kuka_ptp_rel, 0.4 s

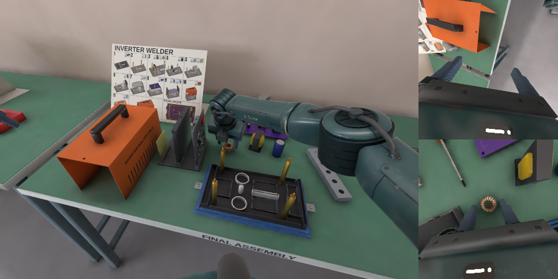R joints 85 -5 -107 42 -100 68 69, 637 -5 837, 32 -10 -94, -29 -96 0, 50. L joints 126 106 -91 134 -85 99 -72, 308 407 1067, 43 -1 -90, -89 17 -42, 110. Torso joints 361. Base. Head 6 41. Camera 113 9 1297, 75 8 -65, 10 -99 0

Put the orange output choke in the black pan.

R: PTP_REL {A1 -1.66, A2 -1.45, A3 -0.13, A4 -3.80, A5 -0.03, A6 -1.19, A7 -1.91}
